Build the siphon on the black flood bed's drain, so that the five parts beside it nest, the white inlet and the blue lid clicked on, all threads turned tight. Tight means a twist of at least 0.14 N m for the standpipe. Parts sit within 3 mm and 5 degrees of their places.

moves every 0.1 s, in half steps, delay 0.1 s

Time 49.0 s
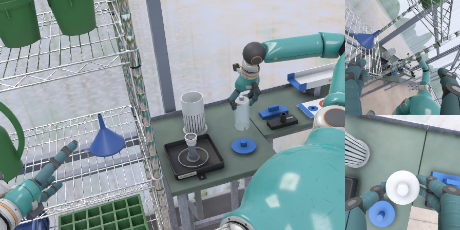C534 R537690541485595527588500548046t500468645i512531647m488531647e620636522 L419633410542510590555418483126t500575645i512426647m488426647e431689337

R500482500500496500500
R496464498500492500500
R485442485500486500500e488484499
R470430470500480500500e476476503
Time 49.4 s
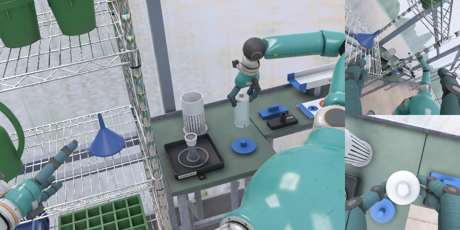C534 R535683540484595526585500553046t500468645i512531646m488531647e619635522 L419633410542510590555418483126t500575645i512426647m488426647e431690337

R451436453500478498500
R437452440498476498500
R430462432498476500500
R428462432500476500500
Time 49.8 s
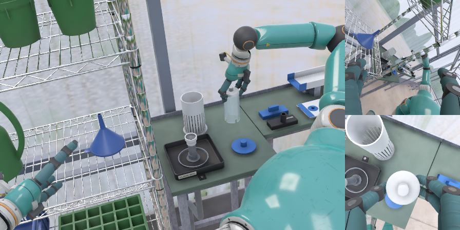C534 R523672528480595522574500567046t500468645i512531646m488531647e607629524 L419633410542510590555418483126t500575645i512426647m488426647e431689337

R430462432500476500500e426468504
R430462432500476500500e426464498
R428464432500476502500
R428464432500476502500
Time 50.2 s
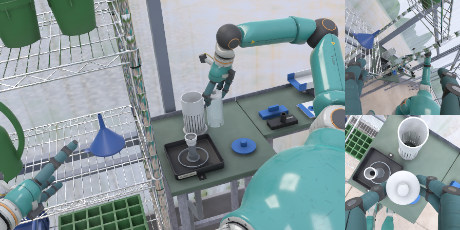C534 R507664514476595519561499579046t500468645i512531646m488531647e591622525 L419633410542510590555418483126t500575645i512426647m488426647e431689337

R434468434500478502500
R439474440500478502500
R454492455500482502500
R472508472500490500500
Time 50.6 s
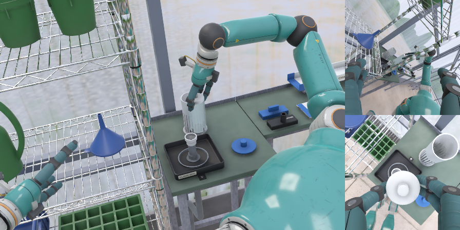C534 R494659502473595515548500588046t500468645i512531646m488531647e576619523 L419633410542510590555418483126t500575645i512426647m488426647e431689337

R487510489500496500500
hold
hold
hold
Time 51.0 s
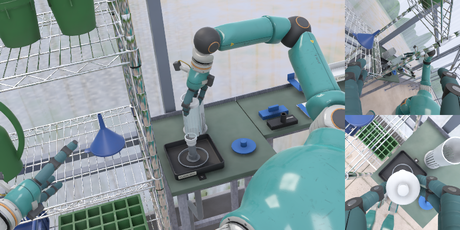C534 R493660500473595515546500589046t500468645i512531646m488531647e574619523 L419633410542510590555418483126t500575645i512426647m488426647e431690337

R492512504e498500500
R481526509e492504502
R484548507
R492566504
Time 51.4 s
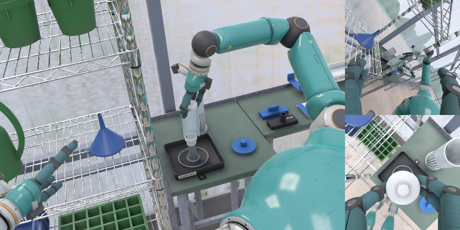C534 R490666501473595514546500589046t500468645i512531646m488531647e573620523 L419633410542510590555418483126t500575645i512426647m488426647e431689337

R498578502
R500578500
R500568500
R500554500e502516508
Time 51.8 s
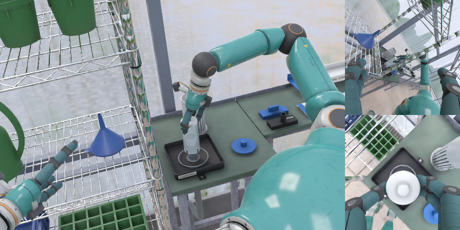C534 R490682501473595515546500589046t500468645i512531646m488531647e572627526 L419633410542510590555418483126t500575645i512426647m488426647e431690337

R500536500
R500520500
R500514500
R500514500
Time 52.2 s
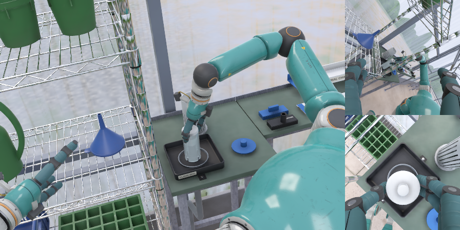C534 R490688502473595514546500589046t500468645i512531646m488531647e572629527 L419633410542510590555418483126t500575645i512426647m488426647e431689337

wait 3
Rt500509498i500493499m500493499
Rt500499500i500499500m500499500
Rt500499500i500502500m500502500
R500496500i500501500m500501500
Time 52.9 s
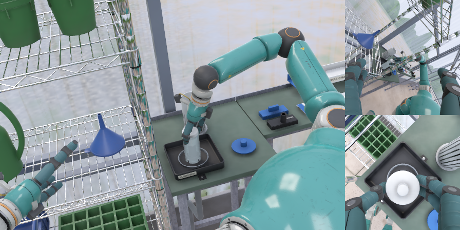C534 R490689501473595514546500589049t500466645i512532647m488532647e571629527 L419633410542510590555418483126t500575645i512426647m488426647e431690337

R500482500t500499500i500502500m500502500
R500466502500504502500t500498500i500503500m500503500
R501446514500508502500t500488500i500513500m500512500
R504434530500510500500t500480500i500519500m500519500
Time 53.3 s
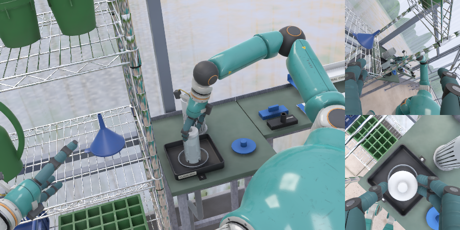C534 R490682503473595515549500587057t500462645i512537647m488537647e573627526 L419633410542510590555418483126t500575645i512426647m488426647e431690337

R507442560502512500500i500517500m500517500
R507460585502514502500e532494502
R508470599500514502500t500497500e530498502
R508470601500512502500
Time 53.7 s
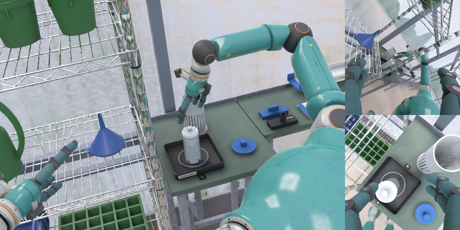C534 R491672519473595518557500582090t500446646i512553647m488553647e579625526 L419633410542510590555418483126t500575645i512426647m488426647e431689337

R508470599502512500500
R509472595502512502500
R507486587502512502500
R506502574502512502500
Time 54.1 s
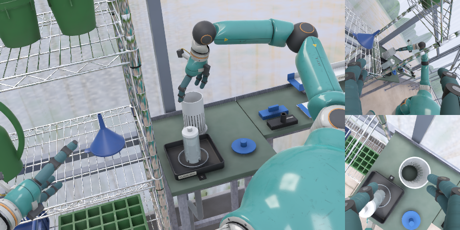C534 R493667539474594521564501577091t500446646i512553647m488553647e581627527 L419633410542510590555418483126t500575645i512426647m488426647e431690337

R503520544502510500500
R501530516502506500500
R500522500
R500508498
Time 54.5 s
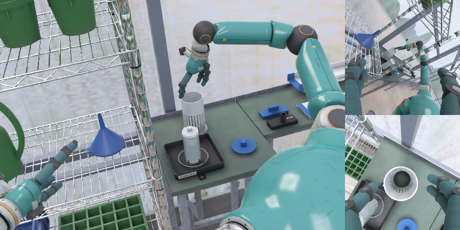C534 R494671545475594523567500574091t500446646i512553647m488553647e582629528 L419633410542510590555418483126t500575645i512426647m488426647e431690337

hold
hold
R498512498
R496526496t500507500i500496500m500497500
R498540496500502500500t500508500m500496500
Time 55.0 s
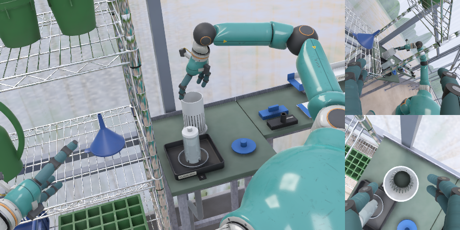C534 R494673545475594523567500574090t500446646i512553647m488553647e582630528 L419633410542510590555418483126t500575645i512426647m488426647e431690337

R498544498t500506500i500496500m500496500e502510504
R500540500t500501500i500496500m500496500e504506502
R500532500t500495500i500496500m500496500
R500516500i500495500m500496500
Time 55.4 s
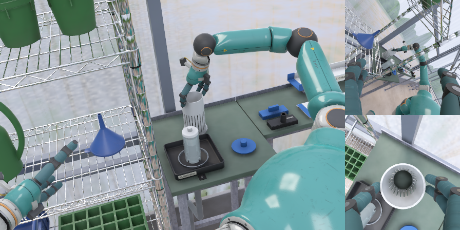C534 R493682544475594523568500573080t500452646i512548647m488549647e582632529 L419633410542510590555418483126t500575645i512426647m488426647e431690337

Ri500495500m500496500
R500500500i500495500m500495500
Ri500495500
Ri500495500m500495500
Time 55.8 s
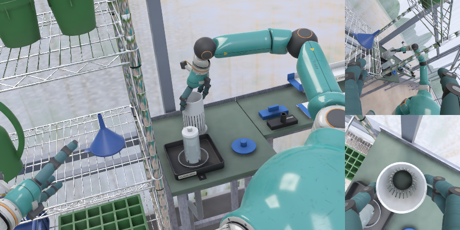C534 R493683544475594523568500573079t500447646i512543647m488544647e582632529 L419633410542510590555418483126t500575645i512426647m488426647e431690337

Ri500495500m500495500
Ri500495500m500495500
Ri500501500m500495500
Rt500510500i500497499m500497499
R500496500t500519500i500491499m500492499
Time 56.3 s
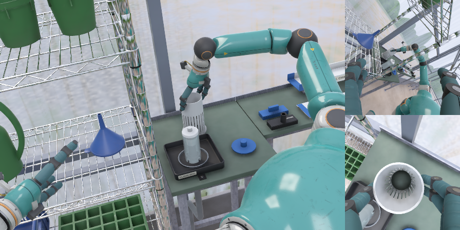C534 R493683544475594523568500573076t500447646i512540647m488539647e582632529 L419633410542510590555418483126t500575645i512426647m488426647e431690337

R500482500500498500500t500526498i500485498m500486498
R500462500500496500500i500483498m500483498
R500440496500494500500i500481497m500482497
R498420492500492500500
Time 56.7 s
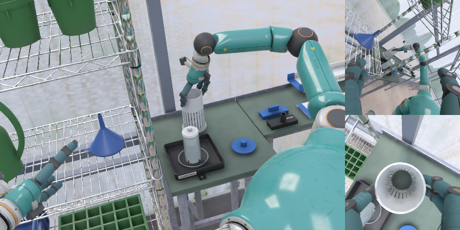C534 R493676544474594523566500575072t500451646i512540647m488540647e582630528 L419633410542510590555418483126t500575645i512426647m488426647e431690337

R499410480500490500500
R498410466500488500500
R497416450500488500500e489460481
R498426436500490500500e487462481
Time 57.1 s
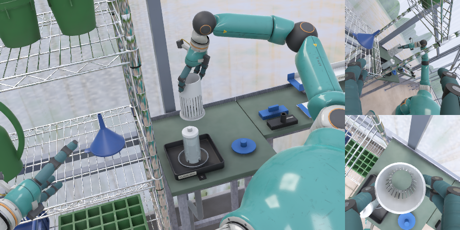C534 R493657537472594520560500580072t500451646i512540647m488540647e580623525 L419633410542510590555418483126t500575645i512426647m488426647e431690337

R496438422500490500500e487468483
R495450416498488500500e483472483
R495456412498488500500
R495464410500490498500
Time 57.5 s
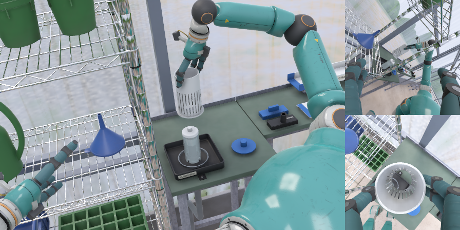C534 R492646520471594518553501585072t500451646i512540647m488540647e577617521 L419633410542510590555418483126t500575645i512426647m488426647e431690337

R495472412500490500500
R494488422500490500500
R497508448500492500500
R499520474
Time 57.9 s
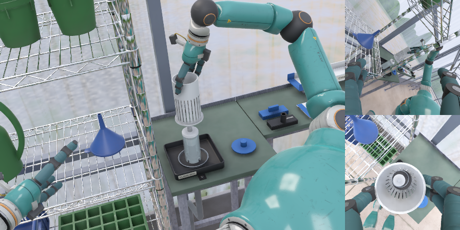C534 R490643504470594516547500588072t500451646i512540647m488540647e573613519 L419633410542510590555418483126t500575645i512426647m488426647e431690337

R500516492
hold
hold
R498516500
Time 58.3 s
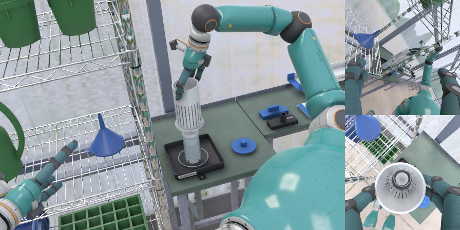C534 R491645502470594516547500589072t500451646i512540647m488540647e573614519 L419633410542510590555418483126t500575645i512426647m488426647e431690337

R496536502
R498558502500498500500e507516512
R498572500e509520515
R500580500e507526516
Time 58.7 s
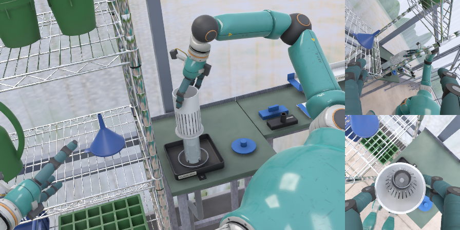C534 R490656502470594516546500589072t500451646i512540647m488540647e574617522 L419633410542510590555418483126t500575645i512426647m488426647e431689337

R500582500e505528516
R500578500e503526514
R500574500
R500558500
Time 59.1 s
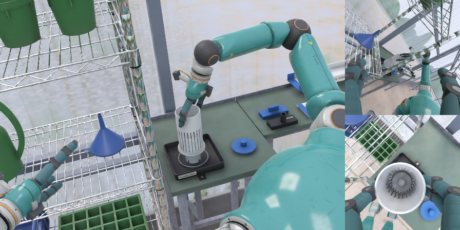C534 R490673502470594516546500589072t500451646i512540647m488540647e575623525 L419633410542510590555418483126t500575645i512426647m488426647e431690337

R500540500
R500526500
R500518500
R500514500
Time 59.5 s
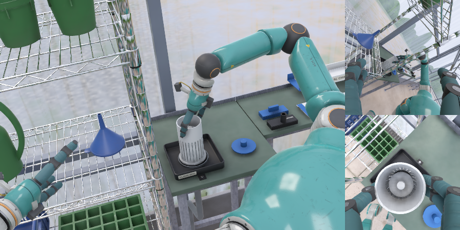C534 R490680503470594516546500589072t500451646i512540647m488540647e574626526 L419633410542510590555418483126t500575645i512426647m488426647e431689337

R500512500
R500508500
hold
hold
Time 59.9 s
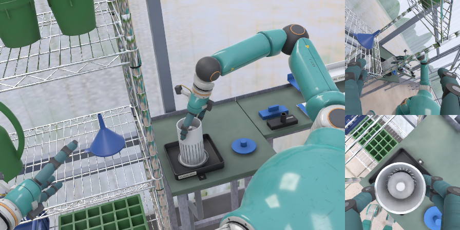C534 R490682502470594516546500589074t500450646i512541647m488541647e574627526 L419633410542510590555418483126t500575645i512426647m488426647e431689337

R500500500t500511500i500491499m500491499
R500498500t500501500i500500501m500500501
Rt500499500i500502500m500502500
R500496500t500498500i500503500m500503500
R500480500t500497500i500503500m500503500
R506460502500498500500t500493500i500511500m500510500
R528444506500496498500t500494500
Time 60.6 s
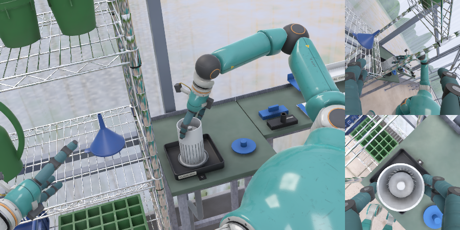C534 R490678503470594515545500589083t500446646i512546647m488546647e575625526 L419633410542510590555418483126t500575645i512426647m488426647e431689337

R553440511498494498500t500509500i500495500m500495500
R581470517498492498500t500518500i500490499m500489499e586496501
R599510520498492498500i500489500e602512500
R603538522498492496500t500509500i500489500m500488500e608526498
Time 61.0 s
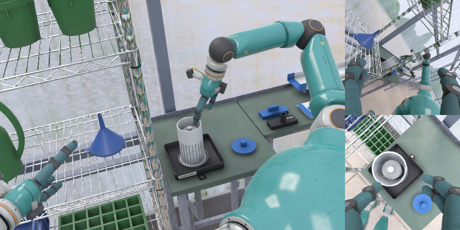C534 R506671505470594513541500591066t500458646i512542647m488541646e592625526 L419633410542510590555418483126t500575645i512426647m488426647e431690337

R599552522500492496500i500488500m500488500
R593560519500494498500t500503500i500488500m500488500
R587568517498494496500t500511500i500489500m500490500
R569578516498492496500t500512500i500494500m500495500
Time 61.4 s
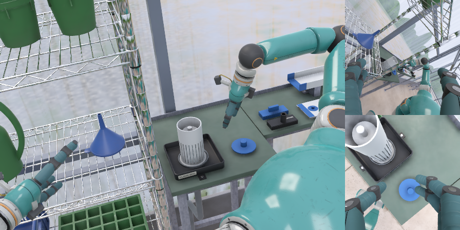C534 R527684509471595511536500593047t500464646i512528647m488528647e615633523 L419633410542510590555418483126t500575645i512426647m488426647e431690337

R549584511498492498500t500505500i500499500m500499500
R528574506498496498500t500505499i500493499m500494499
R512552503500498498500t500504500i500498500m500498500
R504528502500498498500t500508498i500495499m500496499
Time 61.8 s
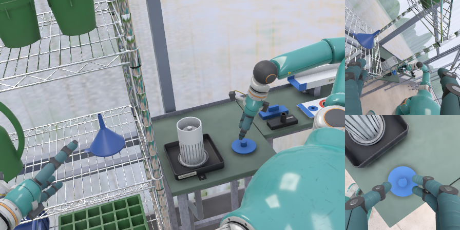C534 R534699511472596509532500595033t500473645i512523647m488523646e623637520 L419633410542510590555418483126t500575645i512426647m488426647e431690337

Rt500502500i500501500m500501500
hold
hold
hold
R498514496t500504500i500496500m500497500
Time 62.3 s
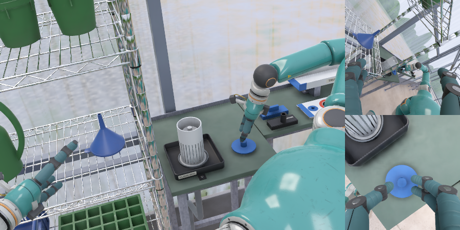C534 R534700511472596509532501595031t500475645i512523646m488524646e623637520 L419633410542510590555418483126t500575645i512426647m488426647e431689337

R496528494t500505500i500495500m500496500
R498526496
R500518498t500505500i500495500m500496500
R500514500t500505500i500495500m500496500
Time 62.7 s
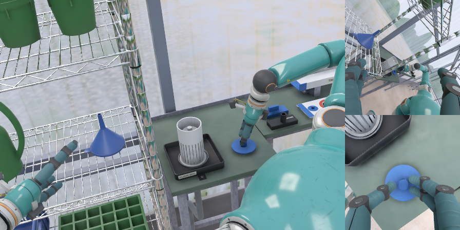C534 R534705510472596509532500595022t500480645i512518647m488520646e621638521 L419633410542510590555418483126t500575645i512426647m488426647e431689337

R498512500t500505500i500495500m500496500e494490500
R498510500502500500500t500505500i500495500m500496500e492480498
R500508502t500499500i500495500m500496500e494480496
R502508500t500508496i500494497m500494498e498486496
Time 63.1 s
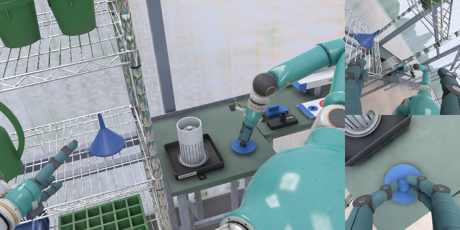C534 R533707510472596509532500595014t500484646i512514647m488516646e620635521 L419633410542510590555418483126t500575645i512426647m488426647e431689337

R502506500500502500500t500524487i500482491m500483492
Rt500537476i500473485m500473486
Rt500538474i500471484m500471485
Rm500471485
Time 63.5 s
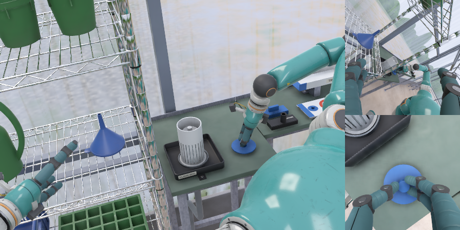C534 R533708510472595510532500595009t500487644i512512645m488515645e620634521 L419633410542510590555418483126t500575645i512426647m488426647e431690337

hold
R502500500t500536475
R502484500
R502462500500502500500
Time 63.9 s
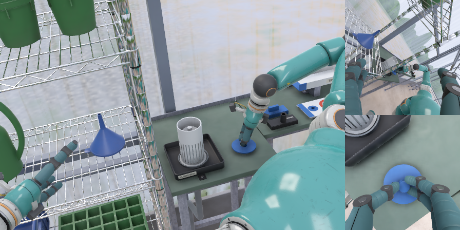C534 R534706510472596510532500595009t500487644i512512645m488515645e621634520 L419633410542510590555418483126t500575645i512426647m488426647e431690337

R500434500500504500500
R498414498500506500500
R494402498500506500500
R488398495500506498500e482480503
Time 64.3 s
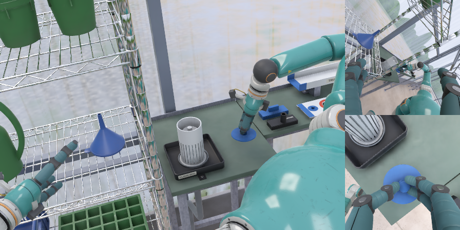C534 R533689510472595511536499593009t500487643i512512645m488515645e622632519 L419633410542510590555418483126t500575645i512426647m488426647e431690337

R471402490500506498500e457472512
R451414485500506500500t500535476m500470484e435462514
R429430478500506500500e415456515
R415450473500506500500
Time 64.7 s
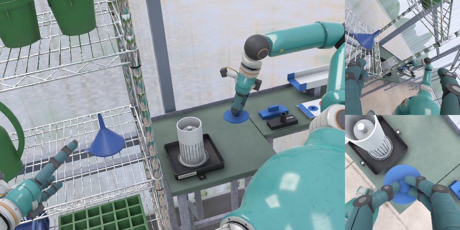C534 R524671507474596513540499592009t500487643i512512645m488515645e609625522 L419633410542510590555418483126t500575645i512426647m488426647e431689337

R405466473500506500500
R401478472502506500500
R405488473502506500500
R415494475500506500500e411472485
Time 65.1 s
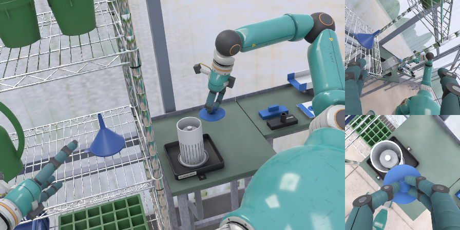C534 R503665501475596514544498590009t500487643i512512645m488515645e585617522 L419633410542510590555418483126t500575645i512426647m488426647e431689337

R437504480500504502500
R461510488
R484510497
hold
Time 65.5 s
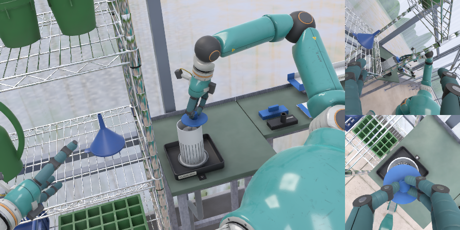C534 R493667499475596515546498589009t500487643i512512645m488515645e576615520 L419633410542510590555418483126t500575645i512426647m488426647e431689337

hold
hold
R486506505504500498500
R473512511508500494500
